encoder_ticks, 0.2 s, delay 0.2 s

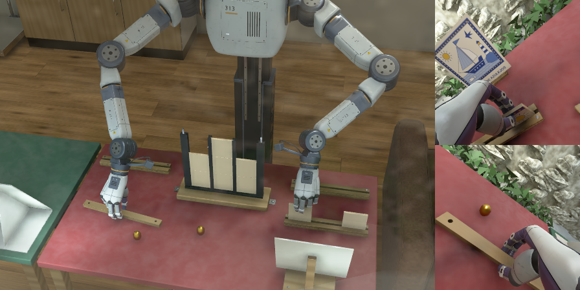R joints 68 39 -112 63 41 -27 74, 656 -327 15, 0 0 -100, 99 -13 0, 19, tips 15 29 124, 23 63 125, 6 63 125, -10 43 56, -22 42 51. L joints 61 52 -92 94 32 -46 68, 582 269 81, 0 0 -100, -100 0 0, 3, tips 15 -36 124, 24 -54 125, 7 -55 125, -10 -40 61, -21 -40 55. Torso joints 823. Base. Camera 1880 337 1419, -74 -19 -64, -22 97 -4
2822,2495,776,2770,2514,1737,2894,19,15,29,124,23,63,125,6,63,125,-10,43,56,-22,42,51,2738,2641,996,3115,2407,1529,2826,3,15,-36,124,24,-54,125,7,-55,125,-10,-40,61,-21,-40,55,823,0,0,2048

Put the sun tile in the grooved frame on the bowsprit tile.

2823,2496,776,2771,2513,1736,2894,5,16,44,120,23,57,123,6,56,123,-10,43,56,-22,42,51,2828,2687,998,3206,2494,1456,2785,0,15,-44,122,23,-50,124,6,-52,124,-10,-41,58,-21,-41,53,822,0,0,2048
